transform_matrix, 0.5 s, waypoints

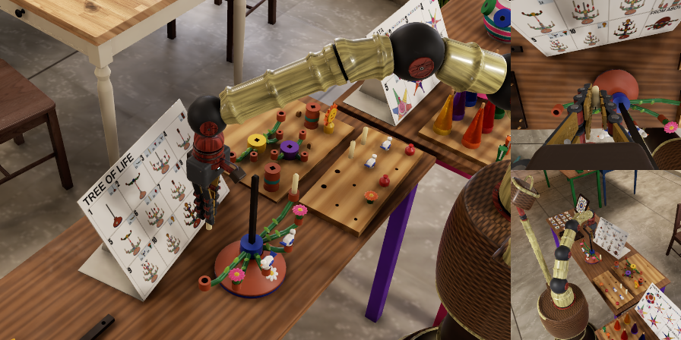R 525 582 220, 0 0 -100, 16 -99 0, 11. Base. Camera -284 1311 1387, 49 -53 -69, -71 -71 4
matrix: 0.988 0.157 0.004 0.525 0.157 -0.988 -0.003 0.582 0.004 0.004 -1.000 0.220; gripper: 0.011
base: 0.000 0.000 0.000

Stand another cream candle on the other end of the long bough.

matrix: 0.988 0.157 0.003 0.437 0.157 -0.988 0.002 0.670 0.003 -0.002 -1.000 0.228; gripper: 0.007
